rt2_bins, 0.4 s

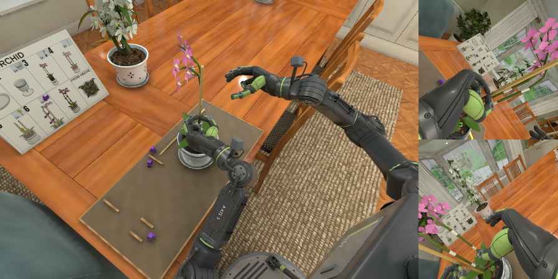R 582 -134 1096, 47 79 -39, 86 -51 1, 68, tips 15 5 125, 24 88 125, 6 88 125, -10 40 66, -21 39 60. L 581 -7 1045, 82 -57 2, -57 -82 10, 0, tips 18 -37 106, 19 -54 109, 6 -45 63, -10 -43 56, -22 -38 54. Base. Camera 205 302 1573, 44 -42 -80, -62 -78 7

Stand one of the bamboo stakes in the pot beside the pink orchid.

0 128 128 128 128 128 128 75 128 128 128 128 128 128 128 128 128 128 128 128 128 128 128 128 128 121 129 130 131 255 128 128 128 128 128 128 128 128 128 128 128 128 128 128 128 128 128 128
